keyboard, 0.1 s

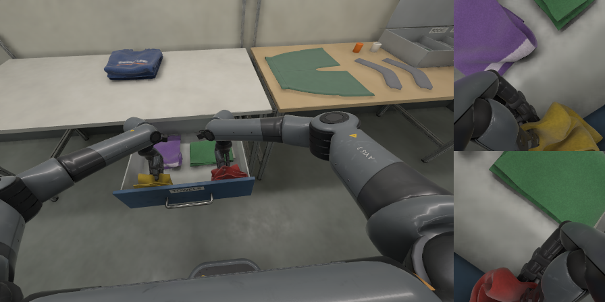R -24 627 382, 9 65 -75, -8 76 65, 3, tips 8 28 123, 23 45 123, 6 49 125, -13 47 121. L -288 629 353, 10 65 -75, 10 -76 -64, 3, tips 13 -37 123, 24 -56 125, 6 -57 126, -13 -50 122. Base. Head -5 52. Camera 1370, 0 79 61, 100 0 0

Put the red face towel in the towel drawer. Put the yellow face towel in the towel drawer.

R> f3 w1 x3 L> f3 x3
